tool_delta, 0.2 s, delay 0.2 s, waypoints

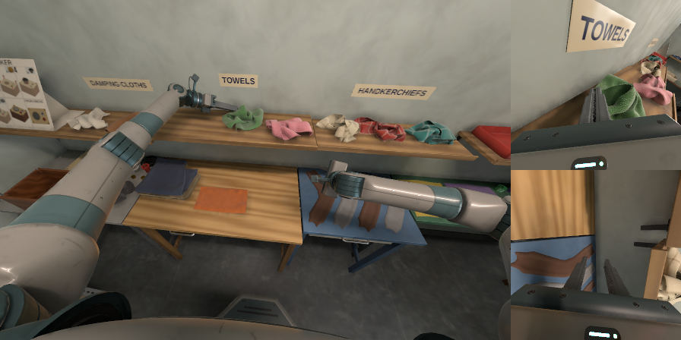R 297 578 498, 7 67 74, 24 -73 64, 41. L -103 415 781, 82 42 38, 56 -46 -69, 2. Base. Camera 1606, 0 74 67, 100 0 0

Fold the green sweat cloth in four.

R499500500500500500500 L501507500500500501498 B500500500
